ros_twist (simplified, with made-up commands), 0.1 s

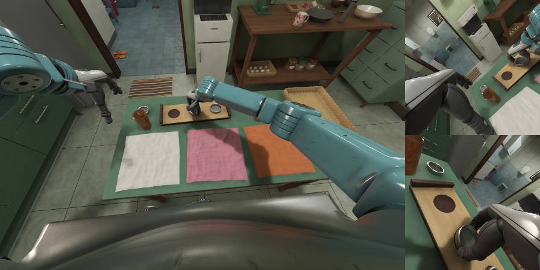R 605 -12 819, 0 0 -100, 92 40 0, 53, tips 16 11 124, 21 79 125, 4 79 126. L 451 235 1040, 0 0 -100, -100 0 0, 96, tips 15 12 123, 21 -106 124, 4 -106 125. Base. Camera 135 -7 1346, 51 -5 -86, -10 -100 0

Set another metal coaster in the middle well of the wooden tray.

right_twist: {linear: {x: 0.002, y: 0.000, z: -0.011}, angular: {x: 0.00, y: 0.00, z: 0.00}}
right_gripper: {position: 0.039}
right_thumb: {thumb_x: 0.000, thumb_y: 0.000, thumb_z: 0.000}
right_index: {index_x: 0.000, index_y: 0.000, index_z: 0.000}
right_middle: {middle_x: 0.000, middle_y: 0.000, middle_z: 0.000}
left_twist: {linear: {x: 0.000, y: 0.000, z: 0.000}, angular: {x: 0.00, y: 0.00, z: 0.00}}
left_gripper: {position: 0.096}
left_thumb: {thumb_x: 0.000, thumb_y: 0.000, thumb_z: 0.000}
left_index: {index_x: 0.000, index_y: 0.000, index_z: 0.000}
left_middle: {middle_x: 0.000, middle_y: 0.000, middle_z: 0.000}
cmd_vel: {linear: {x: 0.000, y: 0.000}, angular: {z: 0.00}}
